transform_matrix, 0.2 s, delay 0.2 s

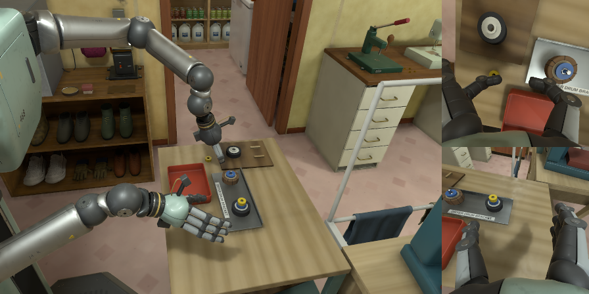R 524 -145 124, 88 7 -47, 17 -97 17, 126, tips 0 -76 145, 23 74 147, 0 74 147, -23 74 147. L 612 164 72, 30 10 -95, 12 -99 -6, 43, tips 0 31 128, 23 -103 129, 0 -29 131, -23 -103 129. Base. Camera 397 -691 769, 20 77 -60, 97 -22 4
right matrix: 0.441 0.167 0.882 0.524 0.232 -0.970 0.068 -0.145 0.867 0.174 -0.466 0.124; gripper: 0.126; thumb: 0.000 -0.076 0.145; index: 0.023 0.074 0.147; middle: 0.000 0.074 0.147; ring: -0.023 0.074 0.147
left matrix: 0.948 0.120 0.296 0.612 0.095 -0.991 0.096 0.164 0.305 -0.062 -0.950 0.072; gripper: 0.043; thumb: 0.000 0.031 0.128; index: 0.023 -0.103 0.129; middle: 0.000 -0.029 0.131; ring: -0.023 -0.103 0.129
base: 0.000 0.000 0.000

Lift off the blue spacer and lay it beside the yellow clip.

right matrix: 0.441 0.167 0.882 0.524 0.231 -0.970 0.068 -0.145 0.867 0.174 -0.466 0.124; thumb: 0.000 -0.075 0.145
left matrix: 0.950 -0.070 0.304 0.638 -0.084 -0.996 0.033 0.086 0.300 -0.057 -0.952 0.075; gripper: 0.042; thumb: 0.000 0.031 0.129; middle: 0.000 -0.030 0.131
